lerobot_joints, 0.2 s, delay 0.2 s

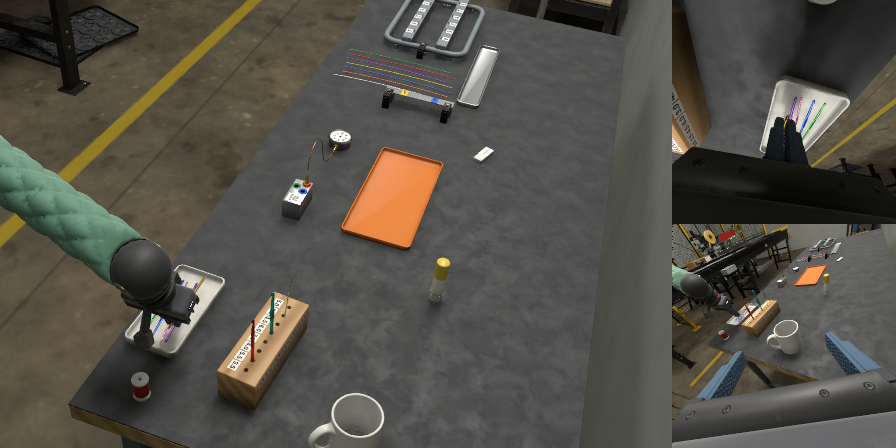R joints 16 27 -26 119 -98 66 -41, 624 -7 211, 8 92 -38, 99 -11 -5, 110. L joints -29 70 -10 138 -155 85 -73, 402 470 51, 23 31 -92, -81 58 0, 4. Torso joints 819. Camera 318 -435 1068, 28 70 -66, 95 -30 8
{"right_j1.pos": 16.1, "right_j2.pos": 27.5, "right_j3.pos": -26.3, "right_j4.pos": 119.0, "right_j5.pos": -97.8, "right_j6.pos": 66.0, "right_j7.pos": -40.8, "right_grip.pos": 100, "left_j1.pos": -29.2, "left_j2.pos": 70.2, "left_j3.pos": -9.6, "left_j4.pos": 138.1, "left_j5.pos": -154.5, "left_j6.pos": 84.7, "left_j7.pos": -73.5, "left_grip.pos": 3, "t1.pos": 819.4}

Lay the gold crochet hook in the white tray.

{"right_j1.pos": 16.1, "right_j2.pos": 27.4, "right_j3.pos": -26.4, "right_j4.pos": 119.0, "right_j5.pos": -97.9, "right_j6.pos": 66.0, "right_j7.pos": -40.8, "right_grip.pos": 100, "left_j1.pos": -28.6, "left_j2.pos": 69.4, "left_j3.pos": -10.7, "left_j4.pos": 137.1, "left_j5.pos": -155.2, "left_j6.pos": 84.1, "left_j7.pos": -73.9, "left_grip.pos": 0, "t1.pos": 819.3}
